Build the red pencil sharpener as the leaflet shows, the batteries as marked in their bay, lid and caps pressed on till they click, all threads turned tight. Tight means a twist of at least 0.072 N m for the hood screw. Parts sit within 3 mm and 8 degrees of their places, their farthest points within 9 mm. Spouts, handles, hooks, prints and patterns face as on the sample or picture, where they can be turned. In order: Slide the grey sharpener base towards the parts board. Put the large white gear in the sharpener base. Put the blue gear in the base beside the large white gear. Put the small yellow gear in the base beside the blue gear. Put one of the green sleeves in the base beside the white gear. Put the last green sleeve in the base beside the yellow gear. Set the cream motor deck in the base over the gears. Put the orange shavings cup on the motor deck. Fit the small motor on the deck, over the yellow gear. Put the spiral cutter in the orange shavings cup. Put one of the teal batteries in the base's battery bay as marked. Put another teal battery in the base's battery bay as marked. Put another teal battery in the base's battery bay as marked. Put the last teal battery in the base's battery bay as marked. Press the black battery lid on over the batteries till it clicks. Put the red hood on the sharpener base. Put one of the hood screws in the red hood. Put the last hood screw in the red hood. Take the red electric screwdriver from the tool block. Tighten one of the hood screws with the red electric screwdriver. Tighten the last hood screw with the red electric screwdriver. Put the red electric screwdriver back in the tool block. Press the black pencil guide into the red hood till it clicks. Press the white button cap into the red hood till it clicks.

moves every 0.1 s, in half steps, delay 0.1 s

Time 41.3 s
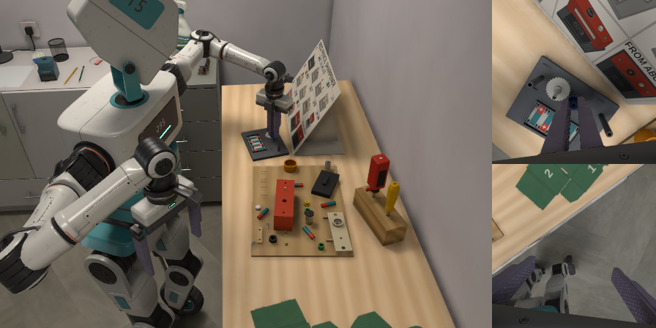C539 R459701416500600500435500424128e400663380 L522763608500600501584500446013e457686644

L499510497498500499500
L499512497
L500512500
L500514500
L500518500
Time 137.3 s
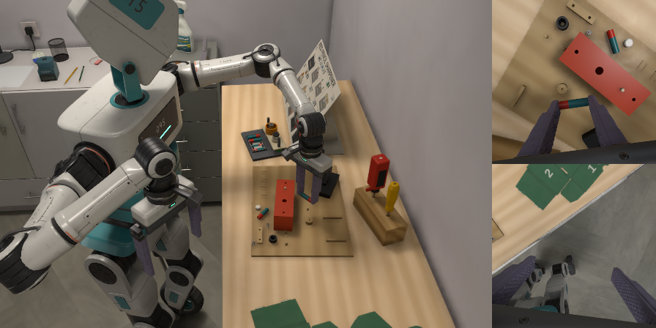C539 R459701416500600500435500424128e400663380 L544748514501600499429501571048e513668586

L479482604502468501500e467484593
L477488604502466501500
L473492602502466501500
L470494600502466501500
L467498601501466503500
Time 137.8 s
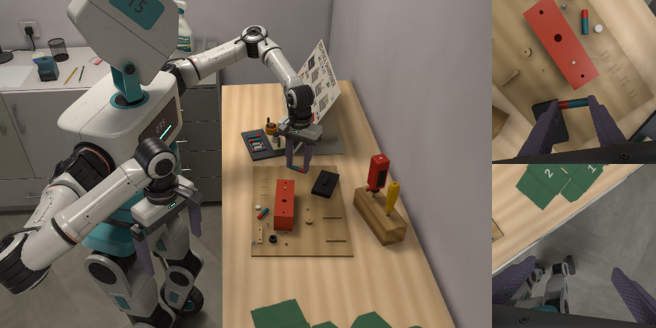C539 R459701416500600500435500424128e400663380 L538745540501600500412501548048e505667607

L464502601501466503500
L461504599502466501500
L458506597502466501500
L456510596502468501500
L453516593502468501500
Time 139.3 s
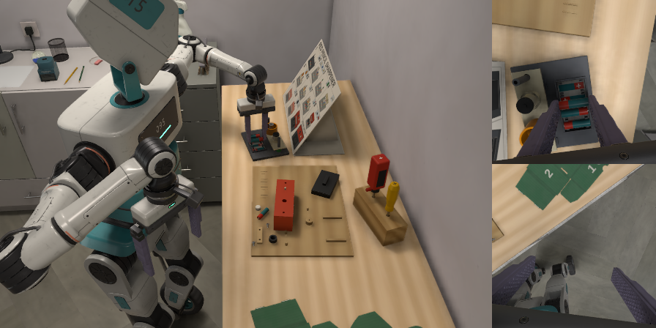C539 R459701416500600500435500424128e400663380 L506764602500600500404500474048e445691646

hold
hold
hold
L503504499500502500500
L503510499500504500500
L500512500
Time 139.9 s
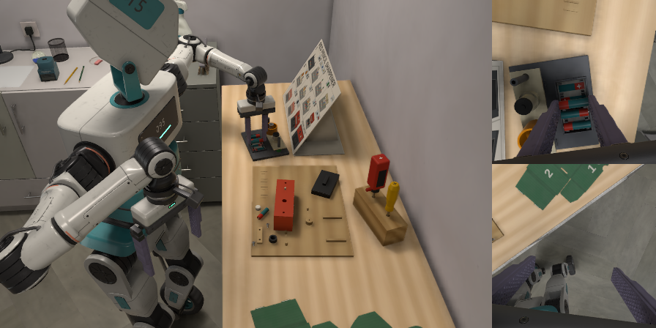C539 R459701416500600500435500424128e400663380 L506766602500600500403500474048e446691646

L500510500
L500510500
L500510500
L500510500
L500512500
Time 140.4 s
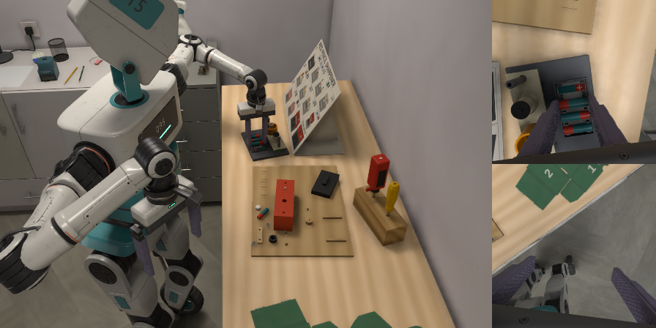C539 R459701416500600500435500424128e400663380 L506768602500600500403500475048e446691646

L500512500
hold
hold
L498506499500500500510
L498502499500500500508
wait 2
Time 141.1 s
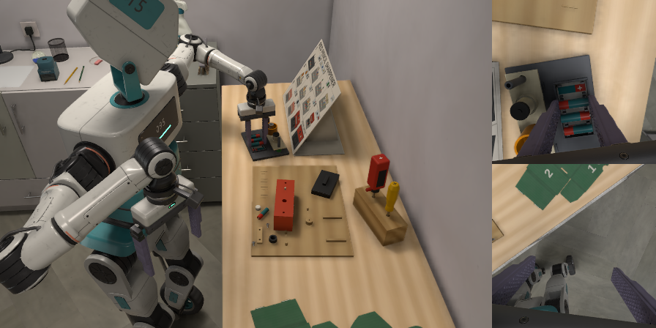C539 R459701416500600500435500424128e400663380 L506768602500600500403500474048e446691646

hold
hold
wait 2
L500488500
L501472496500498500500
L502458472498494499500
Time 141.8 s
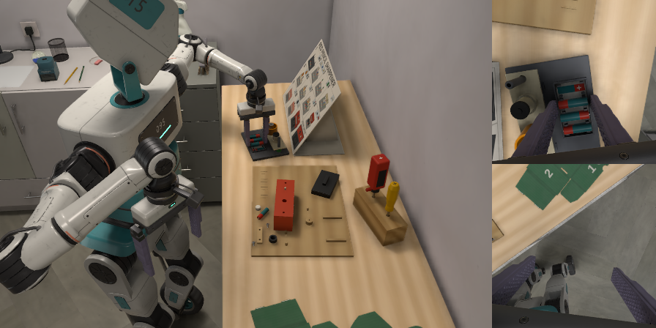C539 R459701416500600500435500424128e400663380 L506766602500600500403500474056e446691646

L502450446497488501503
L505454420497482501500
L506462401497480498500
L504470392495478497500
L505476391494476498500
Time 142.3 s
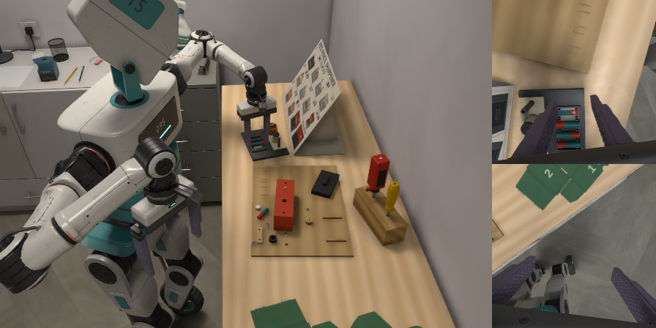C539 R459701416500600500435500424128e400663380 L507754580502600498409501459059e463684643

L505482391494474498500
L506484389494474498500e599454448
L504486388492474497500e595450436
L506488389493474496500e592448422
L505490391495474497500
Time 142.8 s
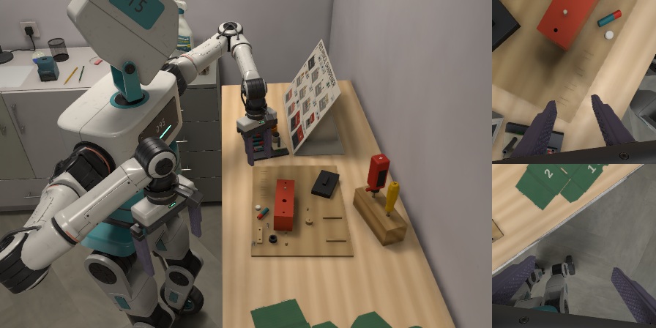C539 R459701416500600500435500424128e400663380 L508750553505600494420500440059e485674631

L506492389495474497500
L506496389495476497500
L505500391493478496500e558476397
L505502398495480497500e546480401
L505506412497484498500e535490411
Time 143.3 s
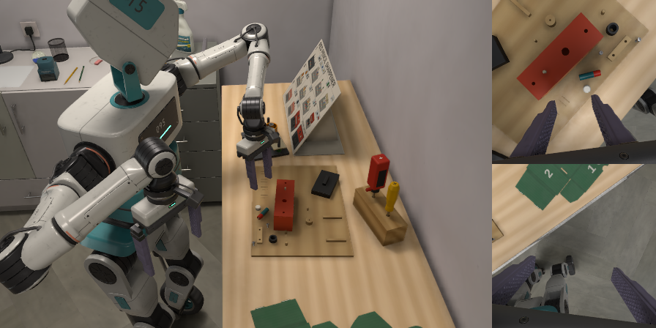C539 R459701416500600500435500424128e400663380 L509749523510599493435501424059e506664604

L504510440497488498500
L503512466
L503508485
L502502497498500499500
hold
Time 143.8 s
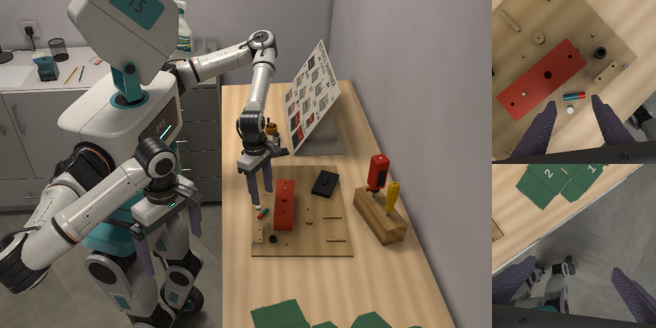C539 R459701416500600500435500424128e400663380 L510751511511599492441500420059e512663588

hold
L500512500
L500524500
L500544500
L498558499
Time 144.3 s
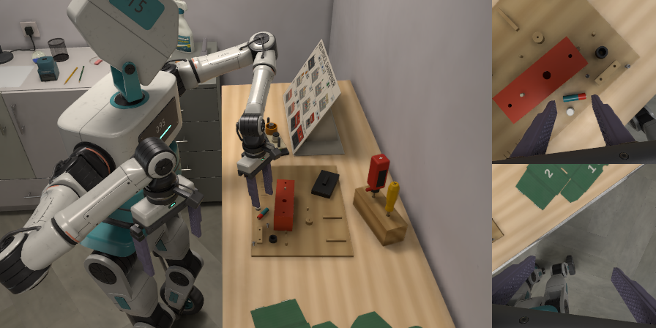C539 R459701416500600500435500424128e400663380 L510757511511599492441500420059e513666587

L499558502
L500548500
L500538500
L500528500e503510492
L500514500
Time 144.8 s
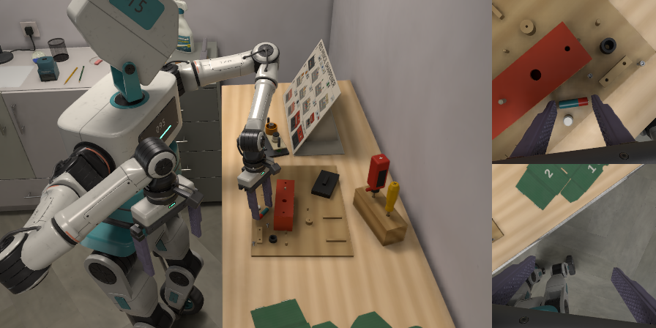C539 R459701416500600500435500424128e400663380 L510769511511599492440500420059e514673585

hold
hold
L500500500500500500479
hold
hold
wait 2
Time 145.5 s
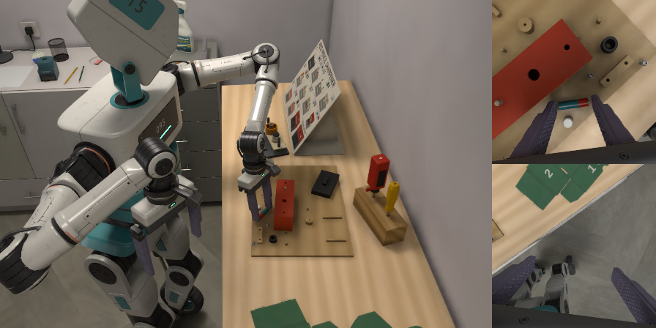C539 R459701416500600500435500424128e400663380 L510769511511599492440500420048e514673585

hold
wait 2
L500488500
L499476504500502500500
L499470523502506501500
L500468548502508501500
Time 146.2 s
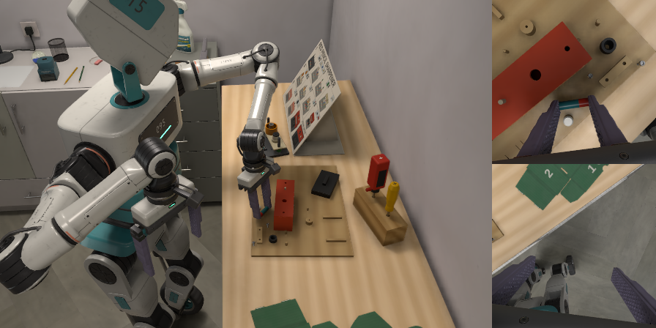C539 R459701416500600500435500424128e400663380 L510766512511599492439500420048e513670588

L498474575501514503500
L497484596502520504500
L498492604504522505500e447498602
L498494604507524504500
L498494604507526504500
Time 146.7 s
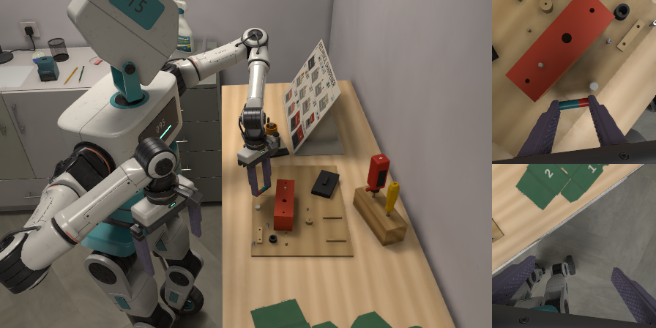C539 R459701416500600500435500424128e400663380 L510761535507599491427499431048e501670614

L498496604505526503500
L497500603505526503500
L498500604508526503500
L499502607508528503500
L499504607508526503500
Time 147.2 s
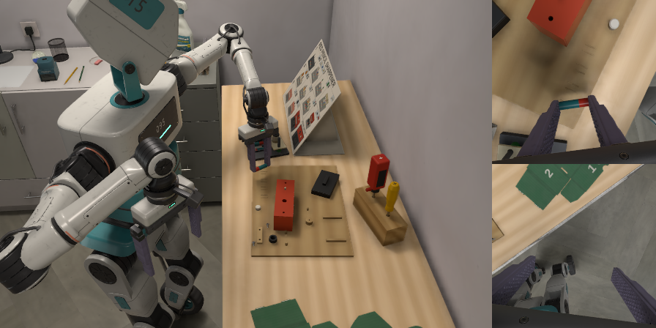C539 R459701416500600500435500424128e400663380 L509760563503600495413500451048e477679637

L499506607506524502500
L498506604506524502500
L498510594506520502500
L500514579506516502500
L501514553504510501500
